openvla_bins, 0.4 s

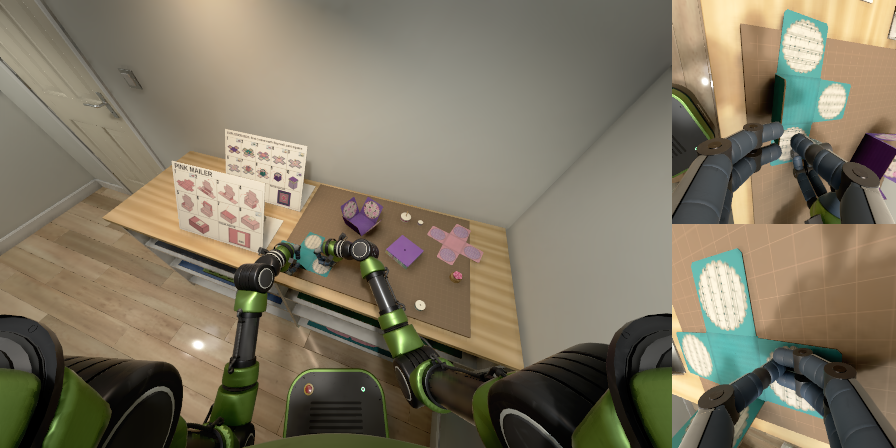R -55 142 890, -40 42 82, 83 55 12, 0, tips 0 -7 144, 12 -1 144, -12 -2 144. L -143 132 796, 17 26 95, 37 -91 19, 7, tips 0 15 146, 12 -9 145, -12 -9 144. Base. Head 0 52. Camera 807, 0 -62 -78

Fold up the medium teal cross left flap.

128 128 128 128 128 128 0 128 128 128 128 128 128 128 128 128 142 106 152 118 125 131 23 128 128 128 128 126 129 128 125 129 128 128 128 128 128
